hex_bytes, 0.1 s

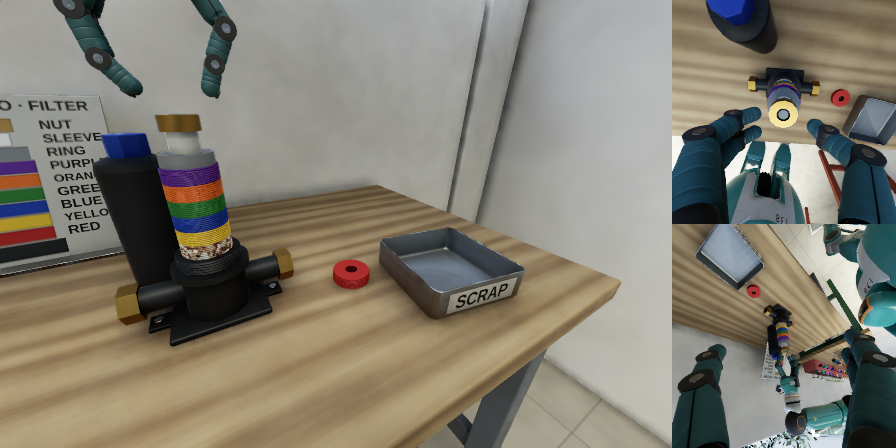R 204 -168 210, -57 82 4, -22 -11 -97, 126, tips 0 -75 146, 12 74 147, -12 74 147. L -159 -28 280, 0 100 -1, 87 1 49, 50, tips 0 34 145, 12 -33 146, -12 -33 146. Base. Head -12 24. Camera 251, 0 41 91, 100 0 0

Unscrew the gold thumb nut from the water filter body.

8008008008008008000008008008008008008008008008008008008007F7800A6F982800800800800800800800800800800800800800800
